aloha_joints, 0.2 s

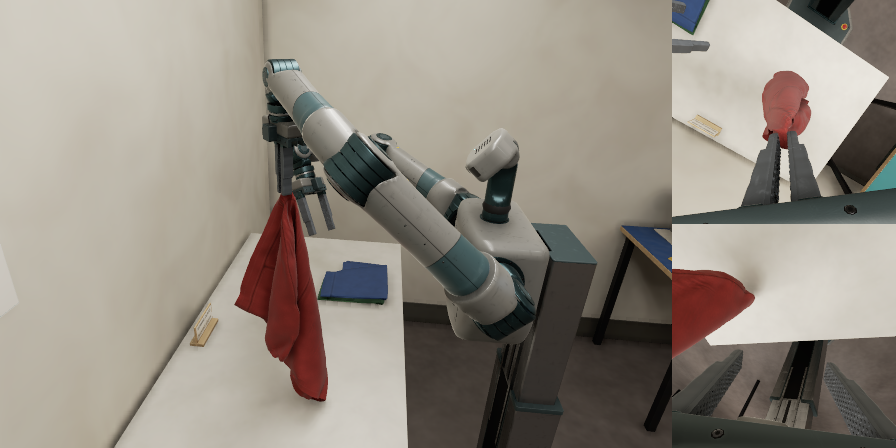R joints 111 53 -100 97 -45 94 -111, 513 -253 1236, -36 39 -85, -42 -88 -22, 103. L joints 135 12 -100 68 -49 106 -82, 567 39 1478, 0 0 -100, -64 77 0, 10. Torso joints 809. Base. Camera 347 1053 1869, 8 -90 -42, -99 -10 3
[2.364, 0.213, -1.743, 1.195, -0.850, 1.852, -1.432, 0.08, 1.940, 0.922, -1.750, 1.701, -0.779, 1.633, -1.942, 0.80, 0.809, 0.000, 0.000, 0.000]

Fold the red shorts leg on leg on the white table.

[2.364, 0.216, -1.727, 1.209, -0.851, 1.857, -1.578, 0.05, 1.892, 0.918, -1.756, 1.626, -0.717, 1.625, -1.944, 0.78, 0.809, 0.000, 0.000, 0.000]
